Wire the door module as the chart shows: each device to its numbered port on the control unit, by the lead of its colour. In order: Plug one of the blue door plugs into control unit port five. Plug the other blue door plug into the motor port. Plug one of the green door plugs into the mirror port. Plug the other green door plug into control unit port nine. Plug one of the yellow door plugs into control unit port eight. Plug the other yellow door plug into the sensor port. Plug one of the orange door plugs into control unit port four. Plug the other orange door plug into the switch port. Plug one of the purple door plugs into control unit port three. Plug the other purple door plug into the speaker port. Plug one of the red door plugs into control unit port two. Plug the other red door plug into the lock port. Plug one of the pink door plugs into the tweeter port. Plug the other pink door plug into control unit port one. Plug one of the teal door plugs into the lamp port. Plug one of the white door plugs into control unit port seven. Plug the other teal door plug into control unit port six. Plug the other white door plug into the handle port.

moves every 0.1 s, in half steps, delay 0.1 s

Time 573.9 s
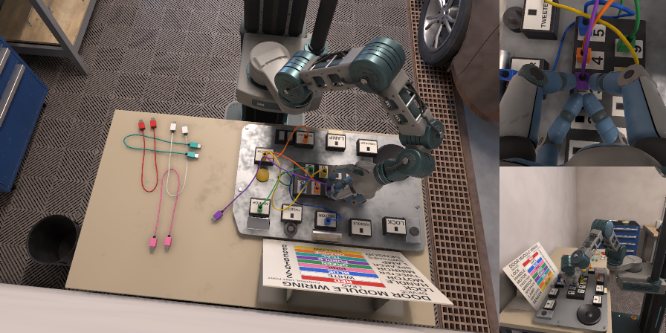C568 R568751333445583501561540568015t500477656i522500655m500511651r489500651e572658376

R504496498501500467500t499510496i485495493
R504496498502502465500t499510496i485495493
R504494498503500463500t499510495i486495493
R503494499502500462500t499511495i486495493
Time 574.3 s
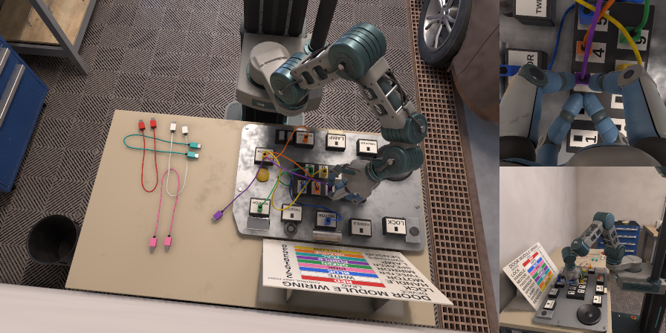C568 R569750332464593501568526568015t500476656i522500655m500511651r489500651e558651379

R500494500500500461500t499511495i486495493
R498494499501502460500t499511496i486495494
R497496501501502460500t499511496i486495494
R494496501501500460500t499511496i486494494
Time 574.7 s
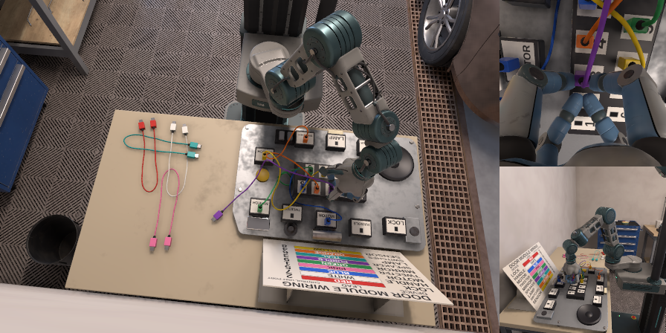C568 R570749332490599501573507568015t500476656i522500655m500511651r489500651e544646383

R497498501501500474500t499510495i486494493
R500500500500500493500t499510495i486494493
R504502501501500503500t499510495i486494493
Rt499510495i486494493
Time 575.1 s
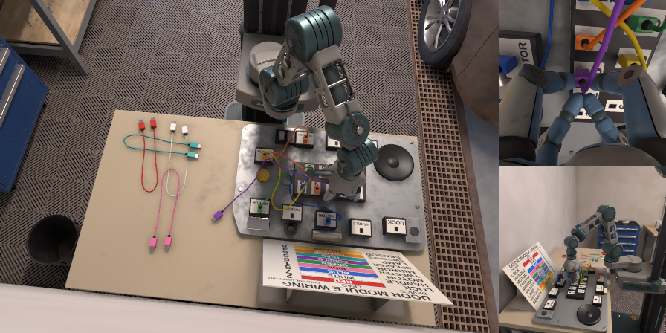C568 R570749332507600501573495568015t500477656i522500656m500511651r489500651e536644385

Rt499510496i486494493
Rt499510496i486494493
Rt499510496i486494493
R500502500502500501500t499516493i480494489m500491495r508500495
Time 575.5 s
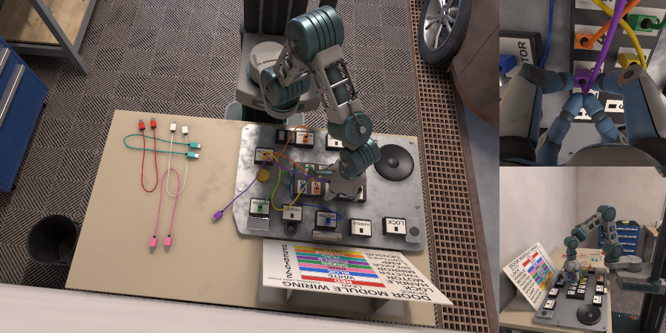C568 R570749332506600501573495568015t500477656i522500656m500511651r489500651e536644384

R503502499502500504500t499522488i471495482m500483488r517500488
R506504499503500507500t499522488i470495482m500482488r517500488
R504508501t499522488i470495482
R502512501t499520490i471495482m500484489
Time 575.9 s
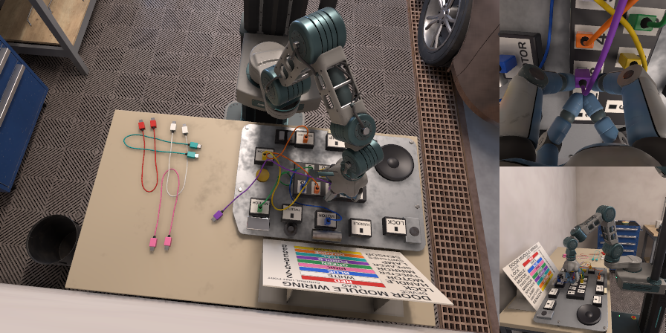C568 R570749332503600502573496568012t500478656i522500655m500509650r491500650e538645383

R500516500t499520490i471495482
R500516500t499520490i471495482
R499516502t499520489i471495482
R499518502t499520489i471494482
